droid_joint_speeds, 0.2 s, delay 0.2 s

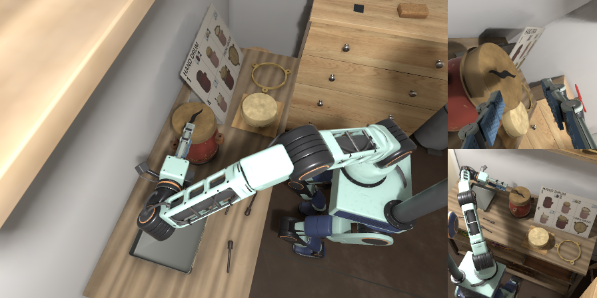R joints -40 55 -6 62 -58 105 47, 578 118 273, 13 -96 -26, -18 -29 94, 55. Torso joints 280. Base. Camera 344 481 950, 15 -46 -88, -96 -28 -2

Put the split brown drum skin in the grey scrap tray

[-0.13, 0.47, -0.31, -0.22, 0.08, -0.03, -0.28, 0.60, 0.005, 0.000, 0.000, 0.00]
